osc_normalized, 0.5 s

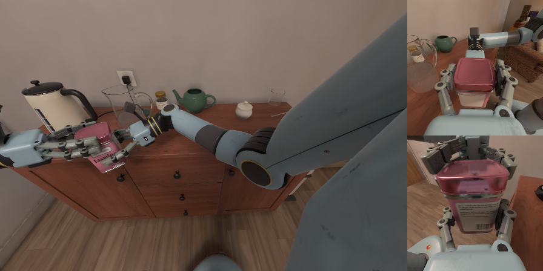R 524 -68 920, 26 94 -21, 96 -26 0, 72. L 521 -78 990, -26 -96 -13, -96 26 0, 80. Camera 128 -63 1221, 50 -56 -66, -75 -67 0

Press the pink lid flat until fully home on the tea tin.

[0.000, 0.000, 0.000, 0.000, 0.000, 0.000, -0.20, -0.001, 0.001, 0.018, 0.000, 0.000, 0.000, -0.33]
